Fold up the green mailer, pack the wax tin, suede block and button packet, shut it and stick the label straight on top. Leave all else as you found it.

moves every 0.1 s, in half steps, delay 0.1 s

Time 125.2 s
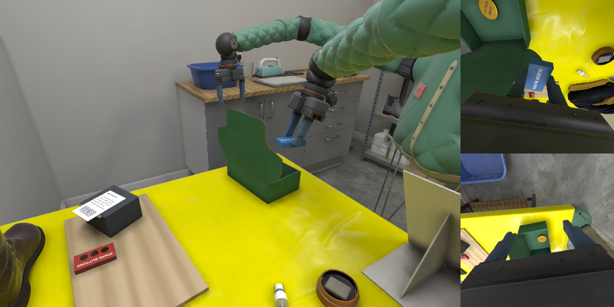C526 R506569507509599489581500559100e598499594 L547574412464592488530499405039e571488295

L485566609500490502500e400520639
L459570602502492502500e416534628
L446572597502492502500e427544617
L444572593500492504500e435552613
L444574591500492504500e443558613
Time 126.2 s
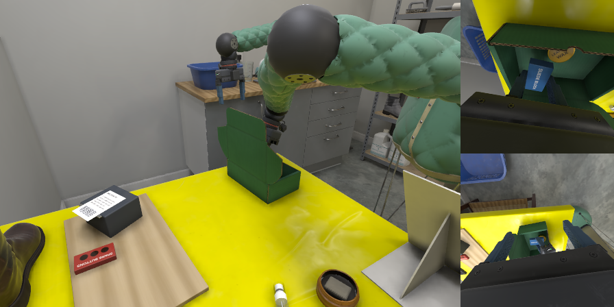C526 R506569507508599489581500559100e598499594 L526615462464592481544499410039e537506358

L492560506500500502500
L498542498
L500524498
hold
hold
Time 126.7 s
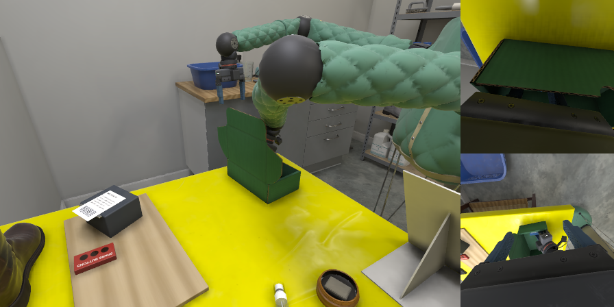C526 R506569507508599489581500559100e598499594 L525628464464591481545500411039e534517364

hold
L502500498500500500511
hold
hold
hold
hold
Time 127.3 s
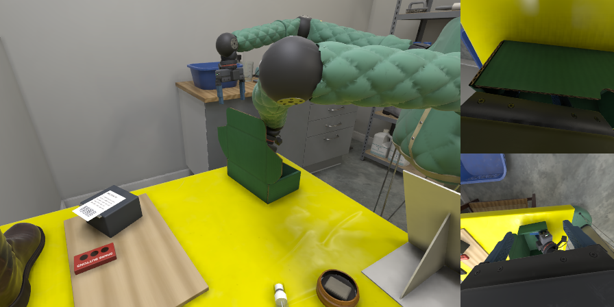C526 R506569507508599489581500559100e598499594 L525629464464591481545500411050e534517364

hold
L502476496
L502442496e504472492
L509410484e511446475
L524394465e518436453
L537398442502500498500e525444431
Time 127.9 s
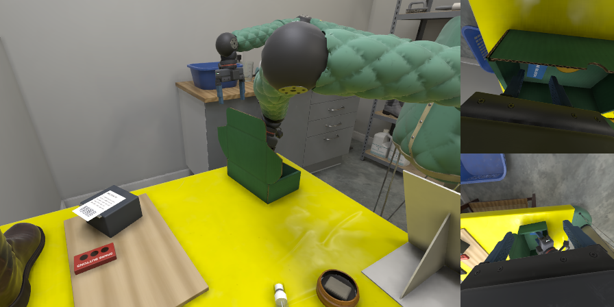C526 R506569507508599489581500559100e598498594 L525618463463591482545500411050e536510361

L548406422502498498500
L556420409
L558430407500498496500e540464404
L558428405
L560428405
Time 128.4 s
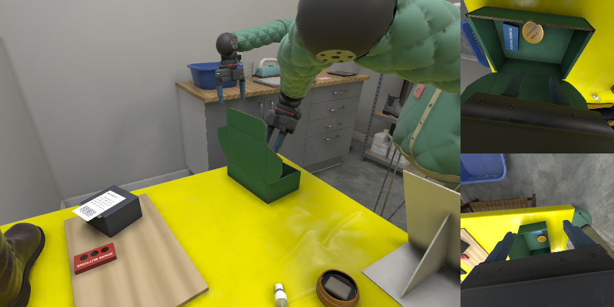C526 R506569507508599489581500559100e598499594 L538594443465592483545500411050e545495337

L556430403502500498500e563474391
L545430398502498496500
L519436393
L483450395500498496500
L449460394e579526390
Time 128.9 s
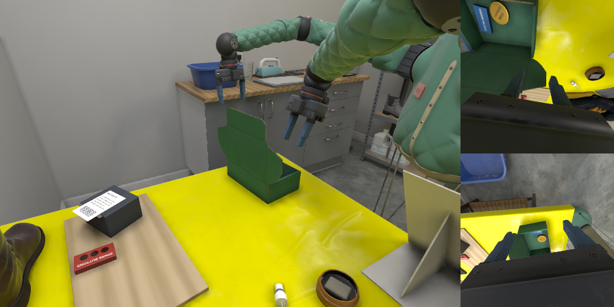C526 R506568507508599489581500559100e598499594 L549576417467593484546501411050e563488305

L423470401500498496500e568528413
L408482412e551530436
L403496426500500498500e530530461
L393508439e511528477
L386522449502498500500e492524498
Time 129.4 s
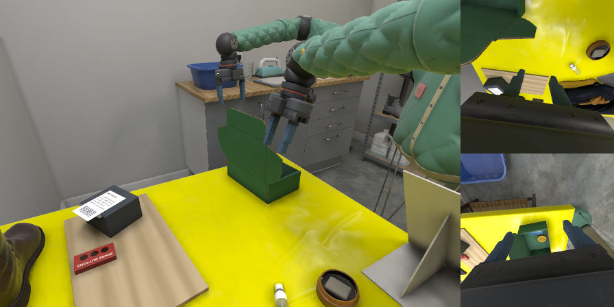C526 R506569507508599489581500559100e598499594 L528570392470594484547500412050e581495282

L384532461502498500500e475520515
L386536467500500498500e465520524
L384538467500500498500e457520532
L382538467e454518538
L382538469e452520540
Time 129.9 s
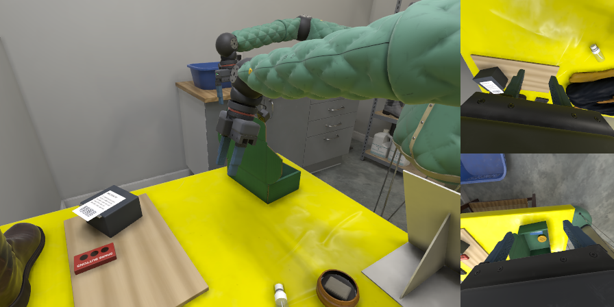C526 R506569507509599489581500559100e598499594 L497579380473595485547500412050e578501283

L384538469502498500500e448526544
L387536471e444526551
L385536471500500500500e443524557
L385538471500500500500e439530563
L383538471502500500500e435536569
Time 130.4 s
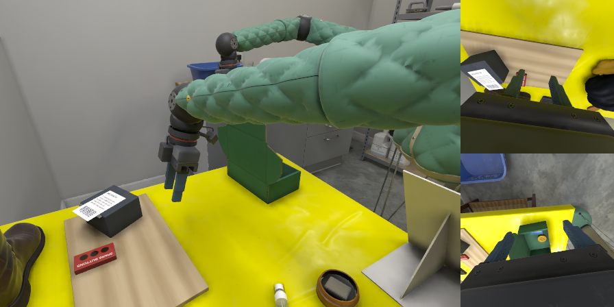C526 R506569507508599489581500559100e598499594 L465590371475596486548500412050e567505292

L381538471502500500500e433542575
L383538471e432544583
L387540473500498500500e430556591
L391542475500498500500e430562599
L413544482e442562591
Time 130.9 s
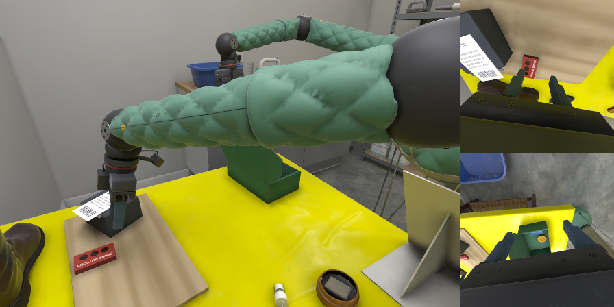C526 R506569507508599489581500559100e598499594 L433601361477596487549500413050e554514308

L450542492500500502500e457552570
L478532499
L494510504
L502500504500500500500
hold
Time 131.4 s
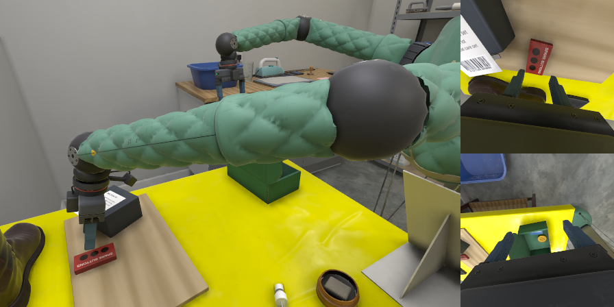C526 R506569507508599489581500559100e599498595 L419611358477596487549500413050e547522319

L502496504
L502496502500500500515
hold
hold
hold
